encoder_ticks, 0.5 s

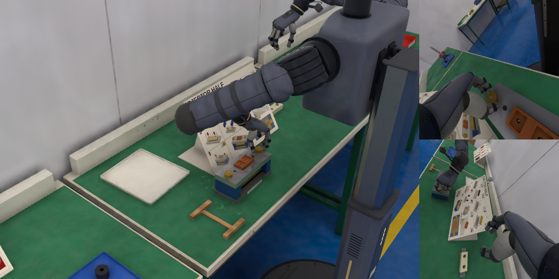R joints 45 79 -45 103 108 -64 -45, 471 -353 349, 0 1 -100, 49 87 1, 39, tips 15 20 124, 24 74 126, 6 74 125, -10 40 66, -22 39 60. L joints 56 29 -100 99 88 -45 -57, 329 -2 105, 0 -1 -100, 46 89 -1, 21, tips 20 -29 124, 24 -68 126, 5 -63 125, -10 -43 56, -22 -42 51. Torso joints 880. Base. Camera -440 1203 1115, 53 -64 -57, -77 -64 0
2558,2945,1533,3224,3280,1322,1533,39,15,20,124,24,74,126,6,74,125,-10,40,66,-22,39,60,2690,2376,911,3172,3044,1540,1403,21,20,-29,124,24,-68,126,5,-63,125,-10,-43,56,-22,-42,51,880,0,0,2048

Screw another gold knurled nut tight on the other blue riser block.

2558,2945,1533,3223,3280,1322,1533,39,15,20,124,24,74,126,6,74,125,-10,40,66,-21,39,60,2692,2377,911,3178,3044,1533,1406,38,17,-20,125,23,-74,126,6,-74,125,-10,-41,60,-21,-39,54,880,0,0,2048
